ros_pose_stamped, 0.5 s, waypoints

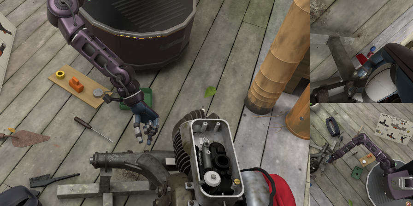R 579 -415 213, 78 -53 -33, 24 74 -63, 12, tips 12 22 104, 13 57 106, 6 36 62, -8 34 55, -18 33 50. Base. Camera 961 -812 1041, -44 47 -76, 63 77 11
pose: {position: {x: 0.5787, y: -0.4151, z: 0.2134}, orientation: {x: -0.054, y: 0.812, z: -0.355, w: 0.459}}
gripper: {position: 0.0123}
thumb: {thumb_x: 0.0123, thumb_y: 0.0217, thumb_z: 0.1043}
index: {index_x: 0.0127, index_y: 0.0569, index_z: 0.1055}
middle: {middle_x: 0.0057, middle_y: 0.0362, middle_z: 0.0619}
ring: {ring_x: -0.0085, ring_y: 0.0337, ring_z: 0.0553}
little: {little_x: -0.0182, little_y: 0.0327, little_z: 0.0497}
base: {forward: 0.0000, left: 0.0000, turn_left: 0.000}

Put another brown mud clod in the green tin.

pose: {position: {x: 0.5856, y: -0.4145, z: 0.2087}, orientation: {x: 0.183, y: 0.818, z: -0.182, w: 0.513}}
gripper: {position: 0.0124}
thumb: {thumb_x: 0.0124, thumb_y: 0.0219, thumb_z: 0.1043}
index: {index_x: 0.0126, index_y: 0.0566, index_z: 0.1048}
middle: {middle_x: 0.0056, middle_y: 0.0361, middle_z: 0.0620}
ring: {ring_x: -0.0088, ring_y: 0.0338, ring_z: 0.0545}
little: {little_x: -0.0181, little_y: 0.0329, little_z: 0.0496}
